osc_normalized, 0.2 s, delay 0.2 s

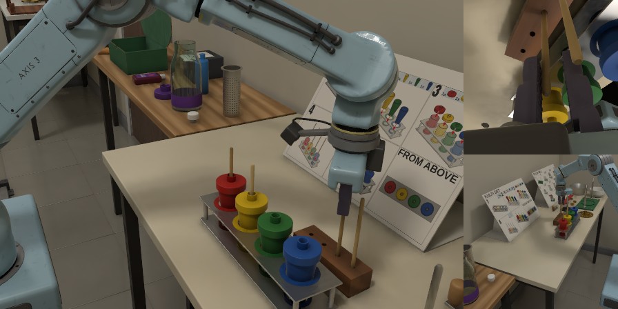R 579 -313 136, 0 0 -100, -71 -70 0, 17. Camera 155 -761 496, 42 80 -44, 89 -46 1

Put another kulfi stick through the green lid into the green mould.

[0.001, 0.001, 0.003, 0.000, 0.000, 0.000, 0.83]
